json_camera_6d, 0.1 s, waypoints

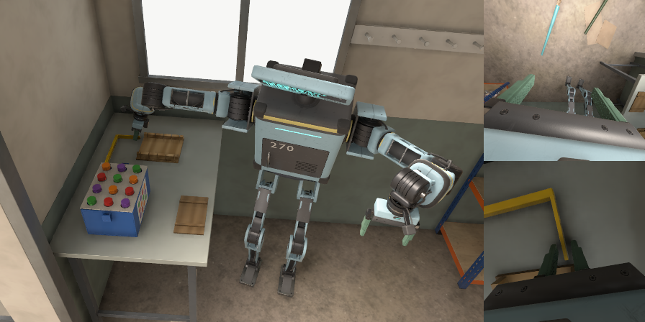R -530 -126 1949, -33 70 63, 0 -67 75, 26. L 411 216 1124, -7 75 66, -97 -21 13, 110. Base. Camera 1255, 7 -75 -66
{"right": {"position": [-0.530, -0.126, 1.949], "rotation": [-0.945, -0.245, -0.217, 0.002, -0.667, 0.745], "gripper": 0.026}, "left": {"position": [0.411, 0.216, 1.124], "rotation": [-0.241, 0.632, -0.736, -0.968, -0.212, 0.135], "gripper": 0.110}, "base": [0.000, 0.000, 0.000]}

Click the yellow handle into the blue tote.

{"right": {"position": [-0.529, -0.137, 1.939], "rotation": [-0.946, -0.240, -0.220, -0.006, -0.664, 0.748], "gripper": 0.026}, "left": {"position": [0.411, 0.216, 1.124], "rotation": [-0.241, 0.633, -0.735, -0.968, -0.211, 0.135], "gripper": 0.110}, "base": [0.001, 0.000, 0.000]}
